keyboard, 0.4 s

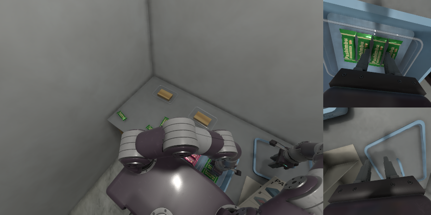R 629 801 166, 1 100 0, 62 0 78, 38. L 321 899 146, 0 100 0, -62 0 -79, 42. Base. Camera 934, 0 83 56, 100 0 0

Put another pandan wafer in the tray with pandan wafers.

L> r18 s1 x1
